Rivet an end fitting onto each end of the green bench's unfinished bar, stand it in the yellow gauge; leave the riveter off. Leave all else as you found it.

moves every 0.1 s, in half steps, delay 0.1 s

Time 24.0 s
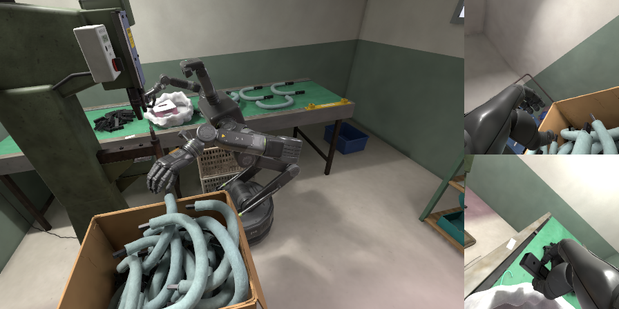C535 R346648625479597490413477456012t515529624i516566625m506545563r490543556l478542550e444639665 L435621379460582458557557559047t515484624i521422625m504422625r488422622l473419609e544618419

R592506484503446494500
R591510486507446495500e531522499
R593510486509444495500e527522498
R593512486509444495500e525522498
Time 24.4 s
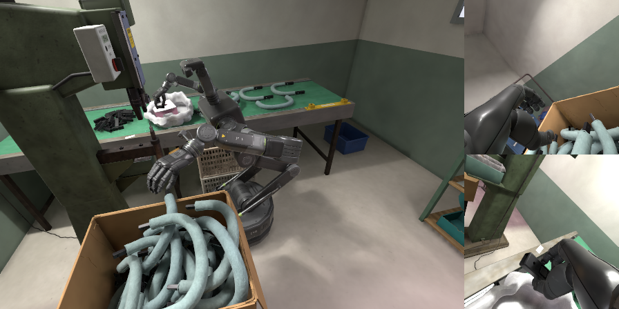C535 R368651621487598488440483422012t515529624i516566625m506545563r490543556l478542550e451644665 L435621379460582459557557559047t515484624i521422625m504422625r488422622l473419609e544618419

R591512488507446495500
R591514488509444495500
R593512486509444497500
R591512486509446497500
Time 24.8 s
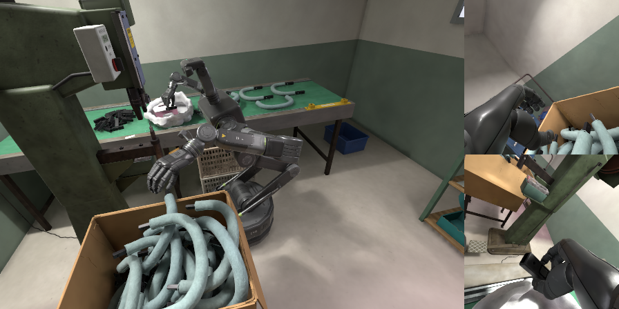C535 R388653618493599491473489404012t515529624i516566625m506545563r490543556l478542550e457647664 L435621379460582459557557559047t515484624i521422625m504422625r488422622l473419609e544618419

R593512486509446495500e519516497
R593514488509444495500
R591518488509444495500e531502497
R582536490507448495500e549476495
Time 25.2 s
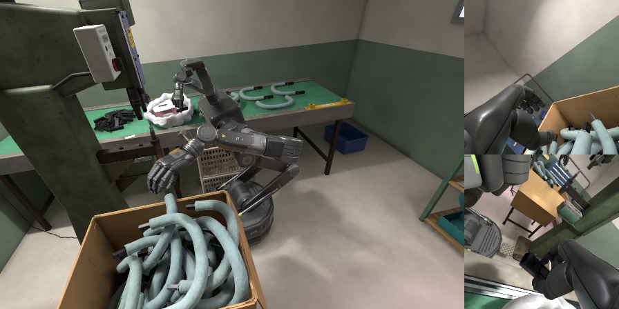C535 R407657616497600495512496401012t515529624i516566625m506545563r490543556l478542550e462650663 L435621379460582459557557559047t515484624i521422625m504422625r488422622l473419609e544618419

R576556495507452495500e566464494
R561578499507458497500e571454489
R550592504504464499500e563458487
R530594505505478497500e540482490
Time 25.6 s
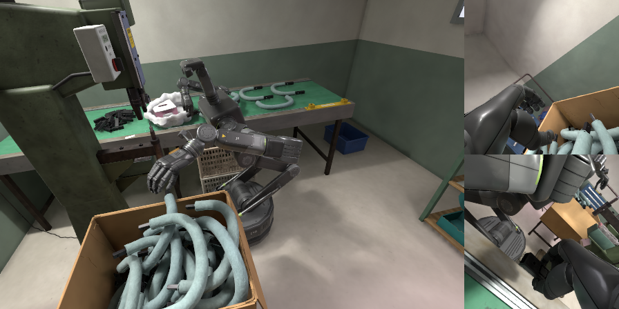C535 R419669615499600499539500408012t515529624i516566625m506545563r490543556l478542550e476642661 L435621379460582459557557559047t515484624i521422625m504422625r488422622l473419609e544619419

R512578502e521502493
R502558500500498500500
R500536500
R502524500
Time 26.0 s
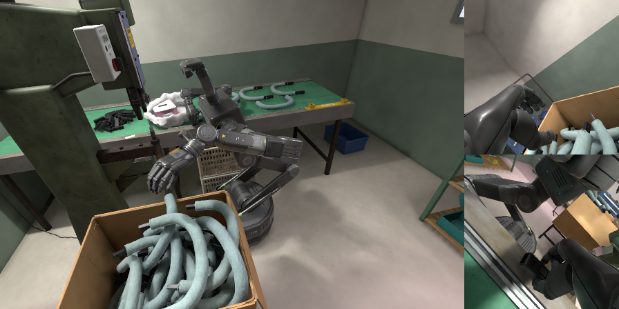C535 R422684616500600500545500411012t515529624i516566625m506545563r490543556l478542550e479642660 L435621379460582459557557559047t515484624i521422625m504422625r488422622l473419609e544619419

R502520502
R502516502t503519494
Rt502519494i503480494
hold
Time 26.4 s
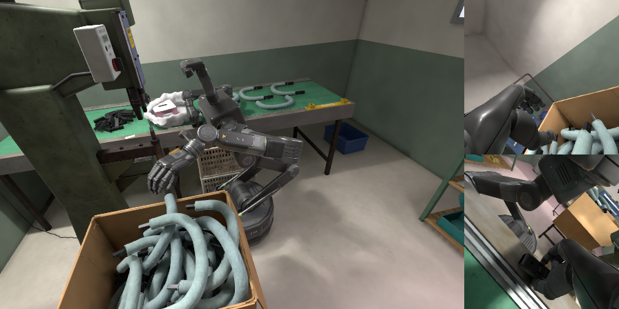C535 R423686615499600500545500411012t514528624i515565625m506545563r490543556l478542550e480642659 L435621378460582459557557559047t515484624i521422625m504422625r488422622l473419609e544619419

hold
R500508502
R498502500t502515496i502486496
R498500498t501505499i501495499
Rt500499500i500501500
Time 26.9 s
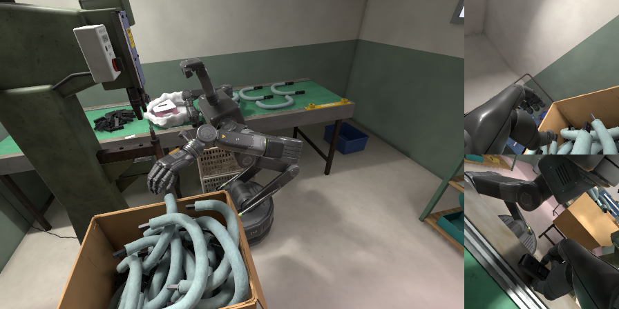C535 R423686615500600500545500411013t515527624i515564625m506545562r490543556l478542550e480642659 L435621379460582459557557559047t515484624i521422625m504422625r488422622l473419609e544619418

Rt500499500
Rt500499500i500502500
Rt500498500i500503500
Rt500495500i500507500m500499502r500499501l500499501
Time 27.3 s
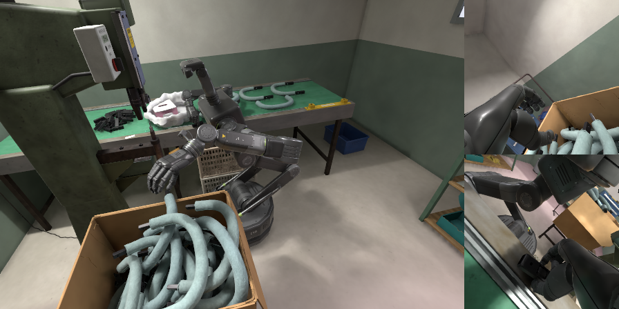C535 R423686615500600500545500411016t515525624i515567625m506545563r490543556l478542550e480642659 L435621379460582459557557559047t515484624i521422625m504422625r488422622l473419609e544619419

Rt500489500i500513500m500499505r500499502l501497503
Rt501488500i500514500m500500506r500498506l500499504
Rt501489500i500512500m500500506r500499504l500499503
Rt500498500i499502500m500500506r500499507l501500506
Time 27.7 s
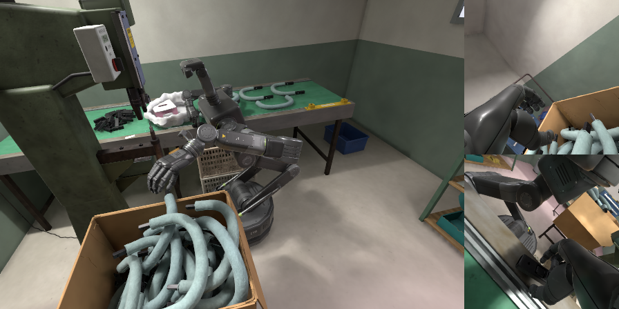C535 R423686615500600500545500411034t515513624i515581625m506545569r490541560l478540554e480642660 L435621379460582459557557559047t515484624i521422625m504422625r488422622l473419609e544619419

Rt500502500i500497500m500499505r500499505
Rr500499504
Rt500502500
Rm500500501r500500501
hold
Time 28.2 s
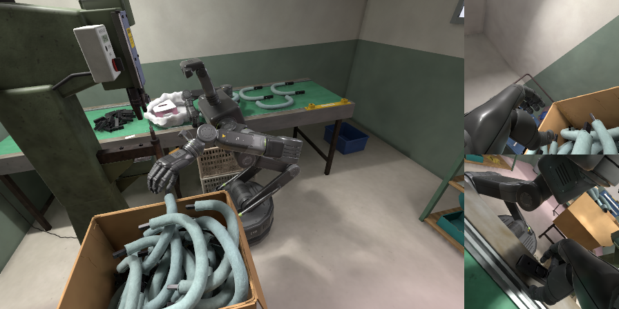C535 R423686615500600500545500411031t515515624i515578625m506544574r490540566l479540559e480642660 L435621379460582459557557559047t515484624i521422625m504422625r488422622l473419609e544619419

hold
hold
hold
R498500502
R496500501
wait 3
R500472500
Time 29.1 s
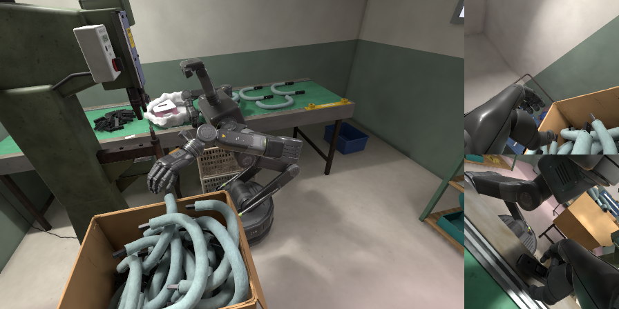C535 R423686615500600500545500411031t515515624i515578625m506544574r490540566l479540559e479642660 L435621379460582459557557559047t515484624i521422625m504422625r488422622l473419609e544619419

R498444500e493496503
R496428499e485496506
R490428498500504498500e478492509
R482424499498520498500e483486507
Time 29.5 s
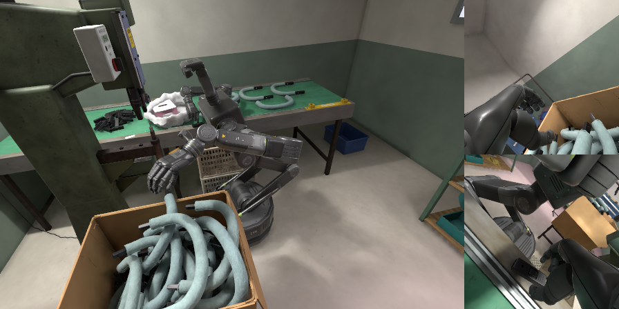C535 R422673615500600500544500410031t515515624i515578625m506544574r490540566l479540559e477641661 L435621379460582459557557559047t515484624i521422625m504422625r488422622l473419609e544619419

R472424500495540495500e489484504
R459426502493552495500
R447432504493554493500t500503500i500498500
R433446504493556495500i500497500
